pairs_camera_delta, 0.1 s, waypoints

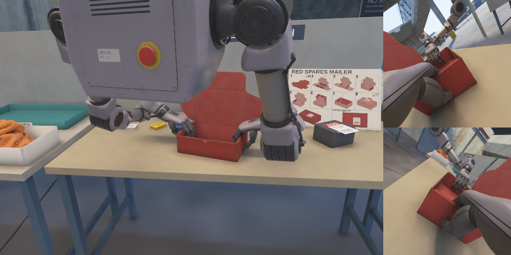R 207 80 1101, -14 88 45, -89 -31 33, 4, tips 17 45 121, 22 63 125, 5 64 125, -12 66 122, -33 70 109. L -37 53 1209, 30 92 26, -87 15 47, 5, tips 17 -48 122, 22 -68 124, 5 -67 124, -13 -68 122, -36 -84 109. Base. Camera 520, -4 -93 -37

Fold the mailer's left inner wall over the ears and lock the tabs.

R: position x=-6 y=-3 z=+3 rotation rx=-1.2 ry=+0.6 rz=-0.9 grip=-3 thumb thumb_x=+2 thumb_y=+9 thumb_z=-3 index index_x=+0 index_y=-7 index_z=-1 middle middle_x=+0 middle_y=-5 middle_z=-1 ring ring_x=+0 ring_y=-2 ring_z=-1 little little_x=+0 little_y=+0 little_z=+0 | L: position x=+8 y=-2 z=-7 rotation rx=+0.9 ry=-3.7 rz=+4.5 grip=-4 thumb thumb_x=+1 thumb_y=-12 thumb_z=-5 index index_x=+0 index_y=+6 index_z=-1 middle middle_x=+0 middle_y=+4 middle_z=-1 ring ring_x=+0 ring_y=+3 ring_z=-1 little little_x=+0 little_y=+3 little_z=+0 | base forward=+0 left=+0 turn_left=+0.0
